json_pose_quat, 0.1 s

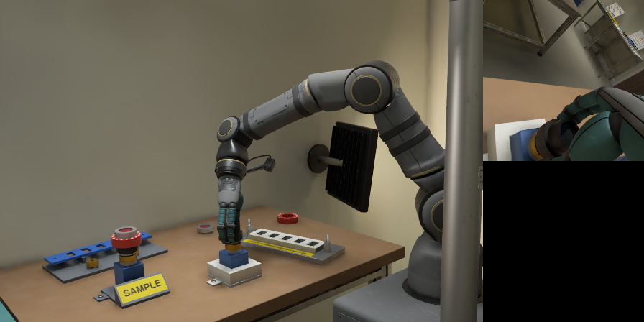R 369 267 93, 1 0 -100, -63 78 -1, 47, tips 12 10 104, 18 69 106, 4 69 105. Base. Camera -455 858 428, 78 -59 -18, -61 -79 -4
{"arm": {"position": [0.369, 0.267, 0.093], "rotation": [0.004, -0.334, 0.942, -0.002], "gripper": 0.047, "thumb": [0.012, 0.010, 0.104], "index": [0.018, 0.069, 0.106], "middle": [0.004, 0.069, 0.105]}, "base": [0.000, 0.000, 0.000]}

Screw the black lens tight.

{"arm": {"position": [0.369, 0.266, 0.093], "rotation": [0.000, -0.616, 0.788, -0.002], "thumb": [0.012, 0.009, 0.104]}}
